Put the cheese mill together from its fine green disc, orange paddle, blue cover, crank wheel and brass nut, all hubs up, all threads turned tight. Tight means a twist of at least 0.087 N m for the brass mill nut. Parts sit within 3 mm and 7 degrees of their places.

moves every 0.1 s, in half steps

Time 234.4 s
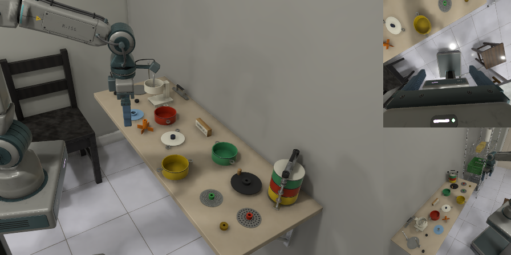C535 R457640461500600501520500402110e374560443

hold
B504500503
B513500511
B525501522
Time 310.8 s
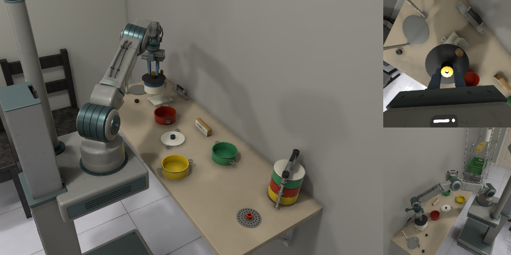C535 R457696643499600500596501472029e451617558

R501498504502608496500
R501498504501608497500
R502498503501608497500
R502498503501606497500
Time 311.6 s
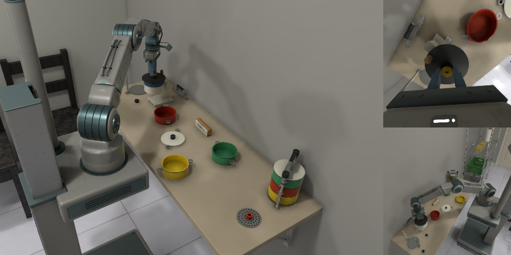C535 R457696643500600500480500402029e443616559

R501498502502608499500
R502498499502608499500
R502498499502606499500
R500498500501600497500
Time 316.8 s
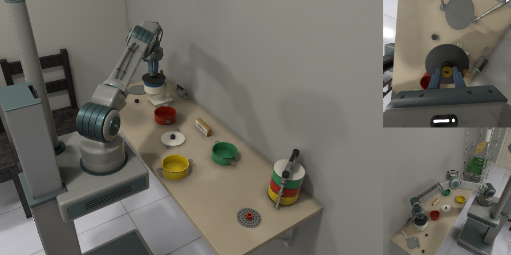C535 R457696643500600499551500586028e456618557

R499498503503604501500
R499498503502604499500
R501498504502604499500
R501498504503604498500
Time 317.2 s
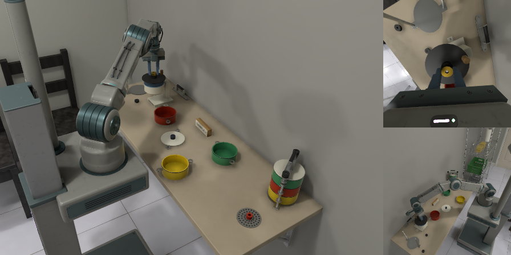C535 R457696643500600499598501518028e453618558

R501498504503604498500
R502498503503604498500
R499498503503604498500
R499498503503604498500
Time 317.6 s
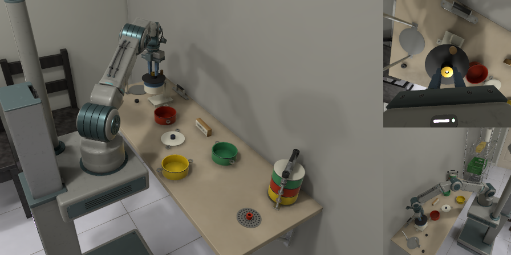C535 R457696643499600500583500444027e450616558

R501498502502604499500
R501498502502604499500
R501498502501604497500
R501498502501604497500
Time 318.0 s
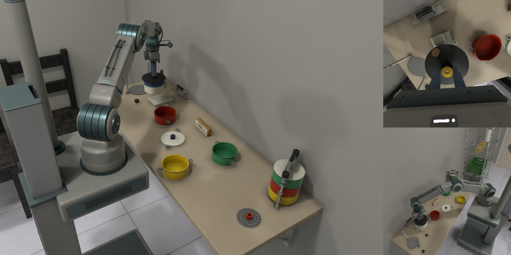C535 R457696643499600500521500402027e446616558

R501498502501604497500
R501498502501602497500
R501498502501592497500
R501498502501580497500
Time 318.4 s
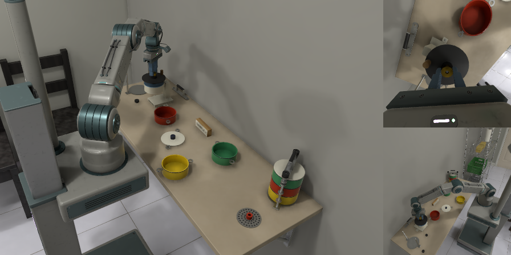C535 R457696643500600500453500412027e442616559

R500498500500560500500
R500498500500544500500
R500498500502536499500
R500498500500534500500
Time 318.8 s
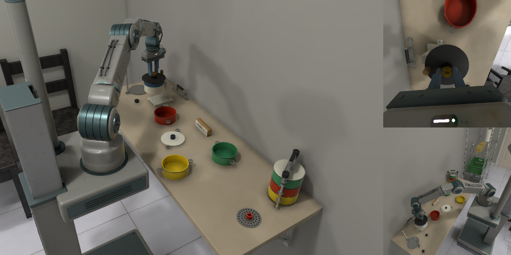C535 R457696643500600500426500432027e440616559

R500498500500534500500
R500498500502534499500
R500498500499534498500
R500498500500532500500
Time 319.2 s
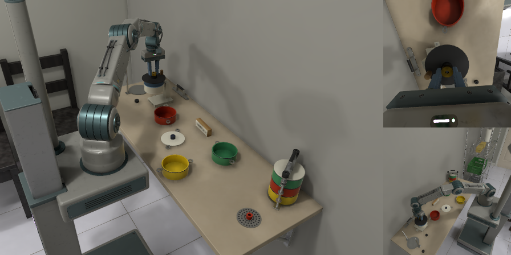C535 R457696643500600500412500452027e439617559

R500498500502524499500
R500500500500500500500
hold
hold
